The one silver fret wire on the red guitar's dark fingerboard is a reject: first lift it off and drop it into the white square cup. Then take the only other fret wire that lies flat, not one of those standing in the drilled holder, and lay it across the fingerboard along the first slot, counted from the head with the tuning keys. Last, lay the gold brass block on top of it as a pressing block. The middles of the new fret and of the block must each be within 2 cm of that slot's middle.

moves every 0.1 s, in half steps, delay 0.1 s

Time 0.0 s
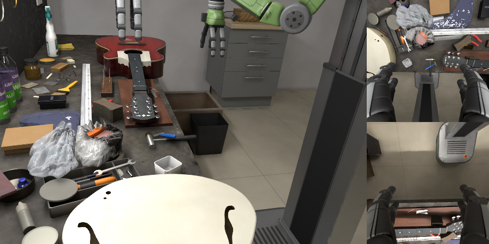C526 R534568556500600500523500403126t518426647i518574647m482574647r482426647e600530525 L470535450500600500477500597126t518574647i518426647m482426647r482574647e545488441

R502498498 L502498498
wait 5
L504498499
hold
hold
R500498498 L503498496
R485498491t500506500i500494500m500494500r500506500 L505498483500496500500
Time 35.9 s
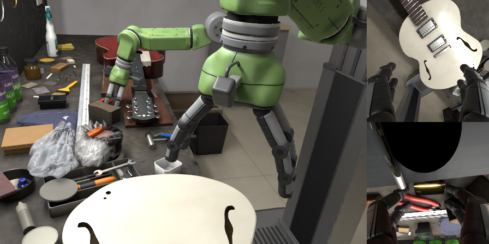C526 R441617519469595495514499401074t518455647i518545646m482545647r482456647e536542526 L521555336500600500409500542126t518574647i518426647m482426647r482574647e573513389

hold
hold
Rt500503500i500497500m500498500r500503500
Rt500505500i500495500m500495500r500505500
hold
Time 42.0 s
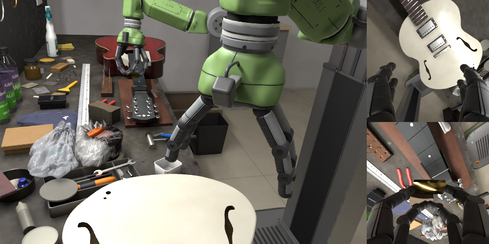C526 R459585522495597476596498474056t518468647i518540646m482504645r482494646e538538532 L521555336500600500409500542126t518574647i518426647m482426647r482574647e573513389

R524496504494464501500
R524498504494464501500
R524496504494464501500
R522496504494468501500
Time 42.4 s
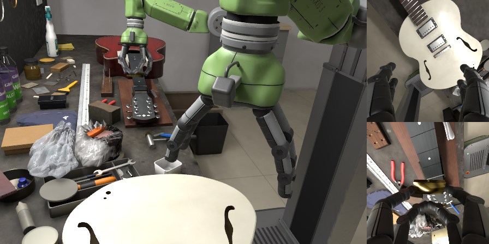C526 R463585522502596472600498500056t518468647i518540646m482504645r482494646e539538533 L521555336500600500409500542126t518574647i518426647m482426647r482574647e573513389

R518496503496474501500
R514498503496480501500
R510496502498486502500
R508498503498492500500
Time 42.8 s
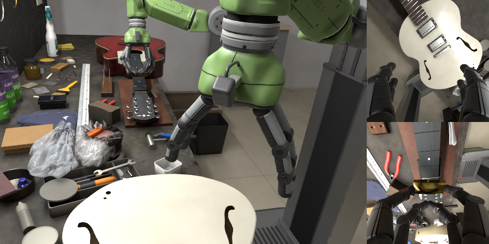C526 R467585522506595469599500517056t518468647i518540646m482504645r482494646e539537534 L521555336500600500409500542126t518574647i518426647m482426647r482574647e573513389

R504498503498496500500
hold
hold
R504496501
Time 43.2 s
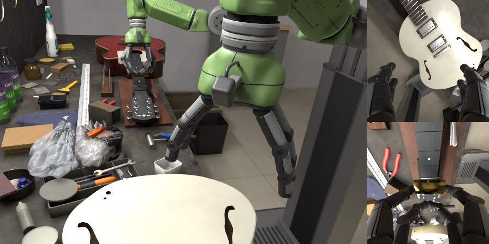C526 R467585523507595469598500520056t518468647i518540646m482504645r482494646e539537534 L521555336500600500409500542126t518574647i518426647m482426647r482574647e573513389

hold
hold
R502512500
R504528501
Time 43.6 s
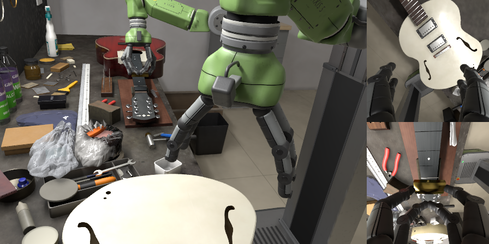C526 R467585523507595469598500520056t518468647i518540646m482504645r482494646e539537534 L521555336500600500409500542126t518574647i518426647m482426647r482574647e573513389

R504538501
R504536501
R504530503
R504522501t500513497i500480497m500484492r500517492
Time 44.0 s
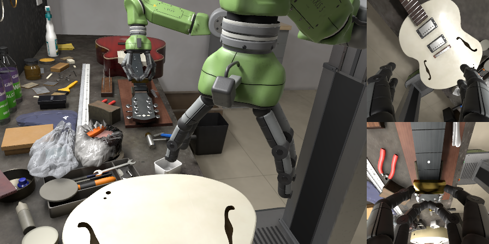C526 R467592522507595469598499520056t518468647i518540646m482504645r482494646e540540534 L521555336500600500409500542126t518574647i518426647m482426647r482574647e573513389

Rt500505499i500493499m500494497r500506497
R504502501t500499500i500501500m500501500r500499500
Rt500499500i500501500
Rt500498500i500502500m500502500r500499500
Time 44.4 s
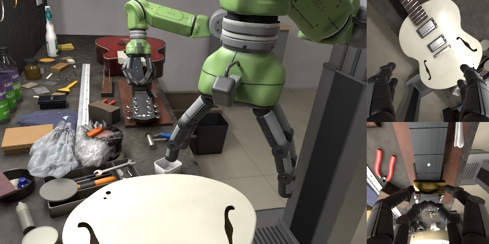C526 R468594523507595469598500520059t518466647i518541646m482506646r482492647e540540534 L521555336500600500409500542126t518574647i518426647m482426647r482574647e573513389

Rt500498500i500502500m500502500r500498500
Rt500495500i500505500m500507500r500493500
Rt500490500i500510500m500519500r500482500
Rt500485500i500515500m500529501r500472500
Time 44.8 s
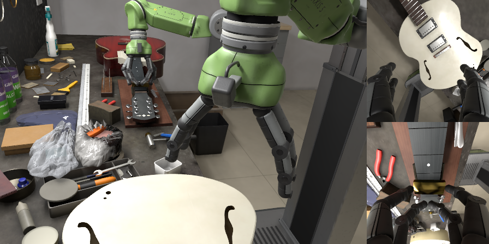C526 R468595523507595469598500520066t518462647i518545646m482510646r482489646e540540534 L521555336500600500409500542126t518574647i518426647m482426647r482574647e573513389

Rt500484500i500516500m500535501r500466500
Rt500491500i500510500
Rt500498500i500503500
Rt500502500i500498500
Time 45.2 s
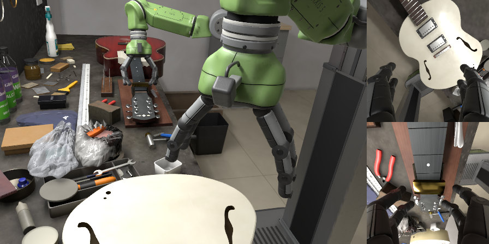C526 R468595523507595469598500520098t518447647i518560647m482544647r482456647e540540534 L521555336500600500409500542126t518574647i518426647m482426647r482574647e573513389

Rt500504500i500497500
Rt500504500i500496500
Ri500495500
Ri500495500
R502496500i500495500
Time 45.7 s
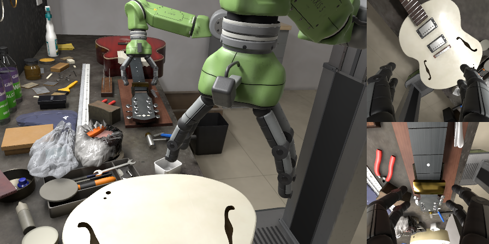C526 R468595523507595469598500520088t518451647i518555647m482547647r482452647e540540534 L521555336500600500409500542126t518574647i518426647m482426647r482574647e573513389

R502482500i500495500
R502466502i500495500
R505446505i500496500
R511432508
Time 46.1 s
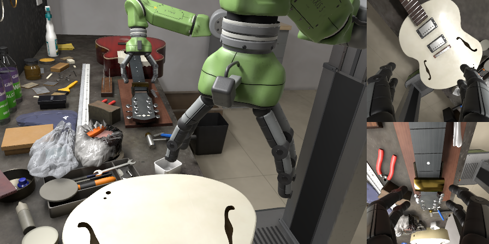C526 R468590523506595469598500520083t518451647i518550647m482547647r482452647e540539534 L521555336500600500409500542126t518574647i518426647m482426647r482574647e573513389

R522422514
R532422522500498500500
R540430528
R540444528
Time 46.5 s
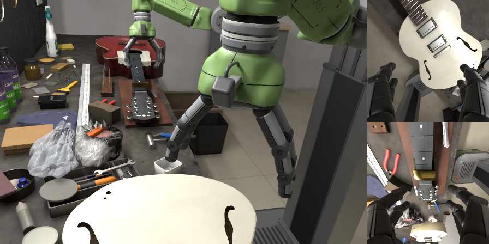C526 R472575526506595469598501520081t518452647i518548647m482547647r482452647e544534535 L521555336500600500409500542126t518574647i518426647m482426647r482574647e573513389

R532462522
R524474515
R516484511
R511490506
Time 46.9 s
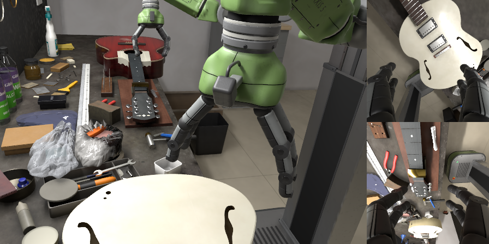C526 R478568530506595469598500520081t518452647i518548647m482547647r482452647e548529536 L521555336500600500409500542126t518574647i518426647m482426647r482574647e573513389

hold
hold
hold
R502498502
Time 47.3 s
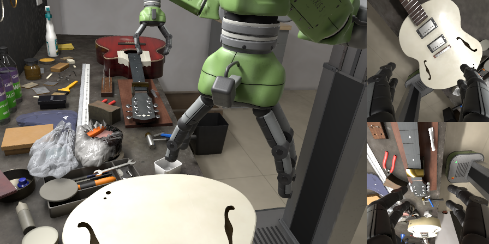C526 R479567530506595469598500520081t518452647i518548647m482547647r482452647e548528536 L521555336500600500409500542126t518574647i518426647m482426647r482574647e573513389

hold
hold
hold
hold
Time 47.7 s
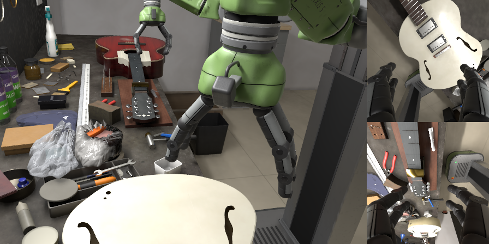C526 R479567530507595469598500520081t518452647i518548647m482547647r482452647e548528537 L521555336500600500409500542126t518574647i518426647m482426647r482574647e573513389

hold
hold
hold
hold
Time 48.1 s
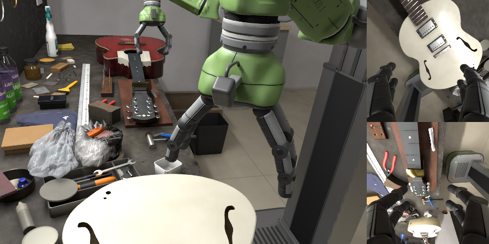C526 R479567530507595469598500520081t518452647i518548647m482547647r482452647e548528537 L521555336500600500409500542126t518574647i518426647m482426647r482574647e573513389

done
